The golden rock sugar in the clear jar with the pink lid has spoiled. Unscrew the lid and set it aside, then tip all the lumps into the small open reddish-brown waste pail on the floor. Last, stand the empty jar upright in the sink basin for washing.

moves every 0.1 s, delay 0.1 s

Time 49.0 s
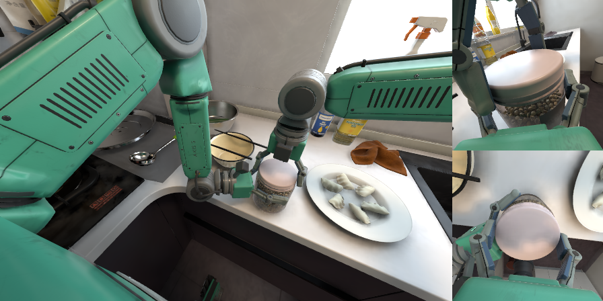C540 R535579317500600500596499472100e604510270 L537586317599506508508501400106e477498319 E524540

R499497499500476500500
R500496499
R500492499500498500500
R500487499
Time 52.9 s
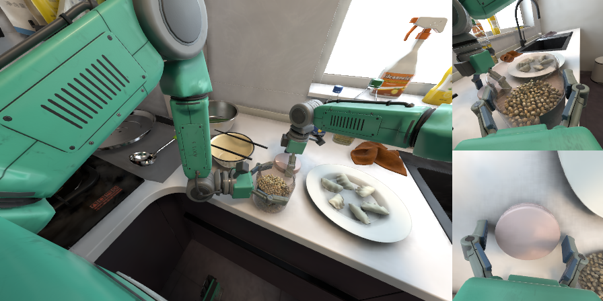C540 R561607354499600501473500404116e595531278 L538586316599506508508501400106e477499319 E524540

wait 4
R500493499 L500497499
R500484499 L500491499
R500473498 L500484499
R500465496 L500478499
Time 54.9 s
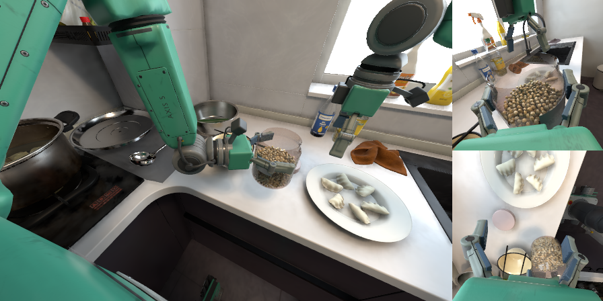C540 R569554320500600501442501419116e617491248 L531559322599505514514499401106e459472307 E524540

R507491465499522500500e515491476 L470493524500490499500e484497503
R508491465499522500500e513490475 L471494524500490499500
R508491465499522500500e511489474 L471494524500490499500
R507491465499522500500e510490473 L471494523500491499500
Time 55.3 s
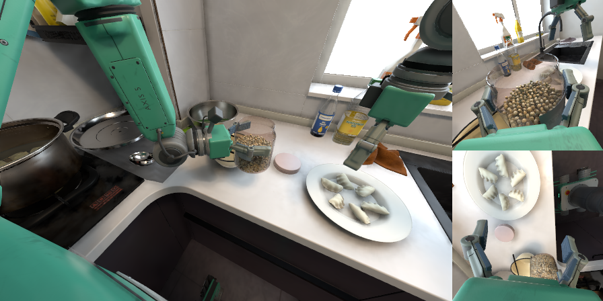C540 R572551305500600501418501443116e624486235 L518557333596504528528499404106e451471308 E524540

R507492469499520500500e508492475 L473494521500492499500
R505493474499516500500e507495480 L478495517500493500500
R503495482499511500500 L485496511501495500500
hold
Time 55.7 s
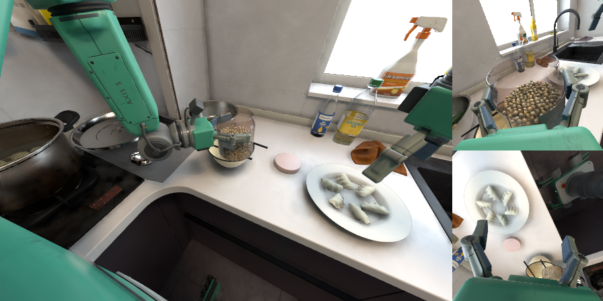C540 R575548292500600500406500467116e627483225 L508555342592504539539499408106e445470308 E524540

R500498498500501500500 L499498500500499500500
hold
hold
B498497500
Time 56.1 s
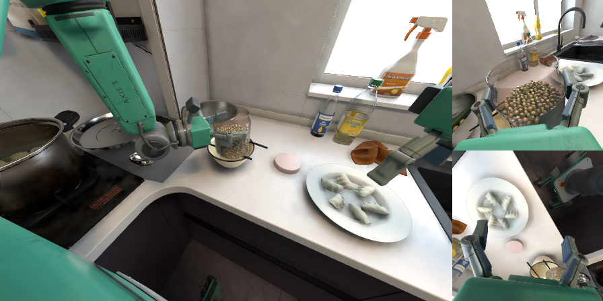C540 R576548292500600500405500470116e627482225 L507555343591504540540499409106e445470308 E524540

B493488500
B486476501
B480464502
B474455502
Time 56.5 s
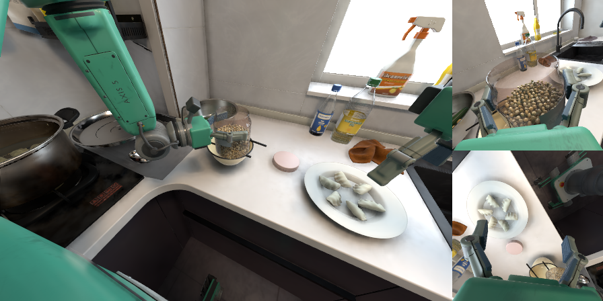C541 R577547291501600499405501469116e631483222 L508555342592503540540498408106e448469306 E524540

B471450501
B470449501
B471451502
B474457502
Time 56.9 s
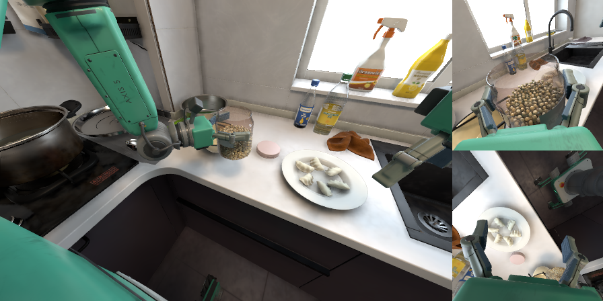C540 R576548291500600500405500469116e628483225 L508555342592504540540499408106e445469308 E524540

B479465501
B485476500
B492488500
B496497503
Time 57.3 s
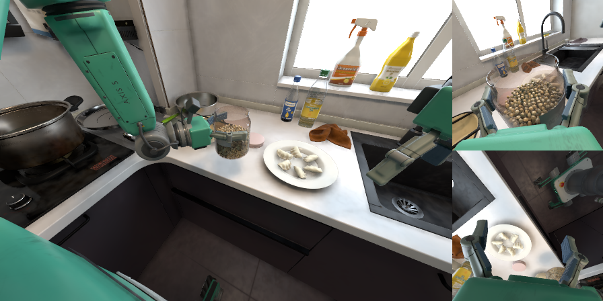C540 R574548292499600500405500469116e624482228 L506555343591504540540499409106e442470310 E524540

B494501509
B487501517
B480499525
B473498533
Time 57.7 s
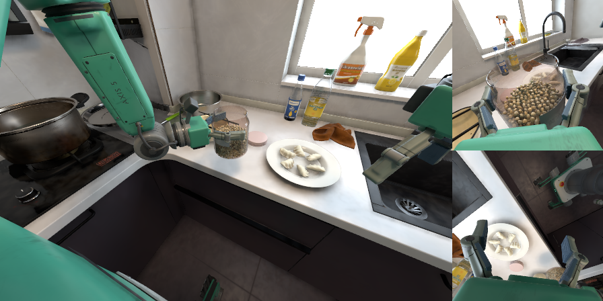C541 R574548292500600499405500469116e626482225 L506555343592503540540499408106e442470306 E524540

B466498541
B460498549
R499499498 B455498556
B451499561
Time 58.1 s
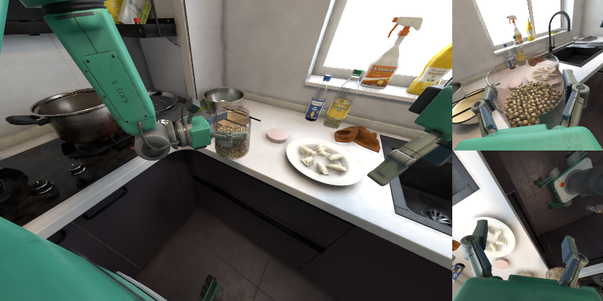C540 R575548291500600500405500469116e627482225 L507555342591504540540499408106e444470308 E524540

B446499566
B442498571
B439497576
B437497578
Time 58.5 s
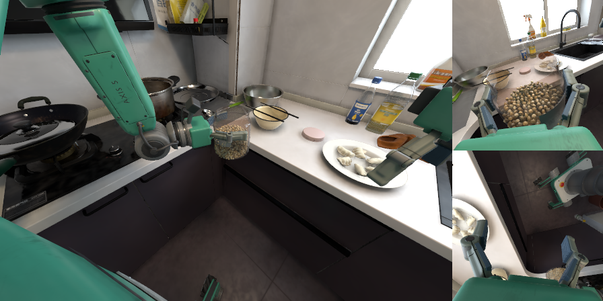C541 R576548291500600500405500469116e626482225 L507555342592504540540499408106e441470303 E524540

B436496580
B435496581
B434496582
B435497581
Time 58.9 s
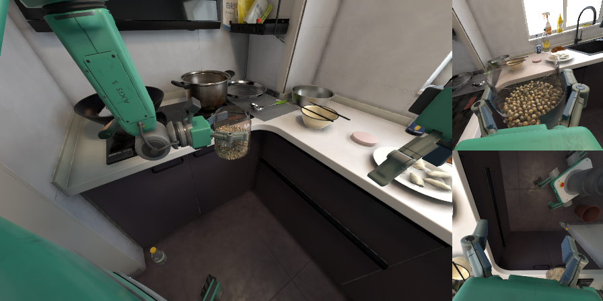C540 R576548291500600500405500469116e628483224 L508555342592504540540499408106e446469308 E524540

B437497579
B439497576
B441497573
B444497569
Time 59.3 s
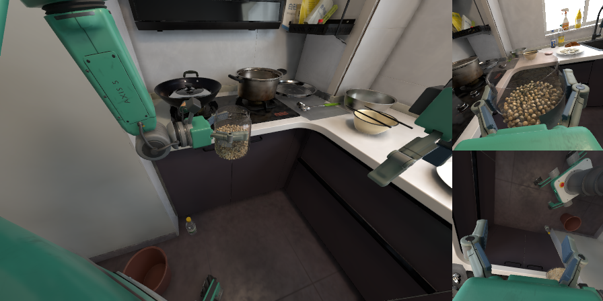C540 R576548291500600500405500469116e627483225 L508555342592504540540499408106e442470303 E524540

B448498564
B453498559
B458499552
B464499545
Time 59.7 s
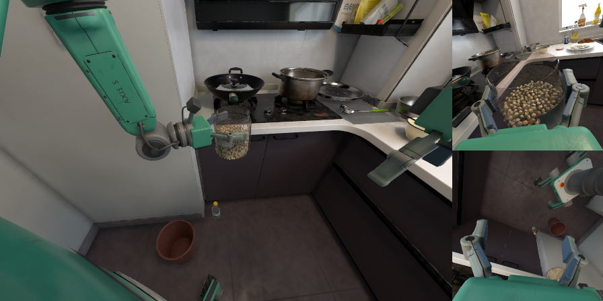C540 R576548292500600500405500469116e627483225 L508555342592504540540499408106e443470305 E524540

B470499538
B476500530
B483500521
B490500512
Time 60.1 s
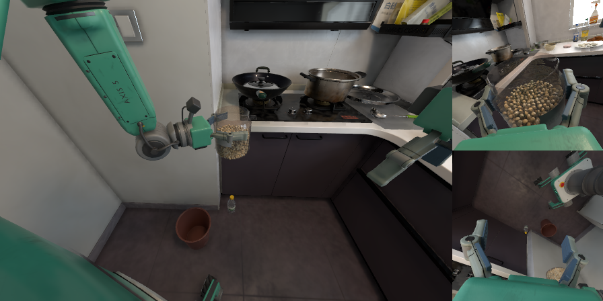C540 R576548292500600500405500469116e627483226 L507555343592504540540499408106e444470308 E524540

B496500505
hold
hold
hold
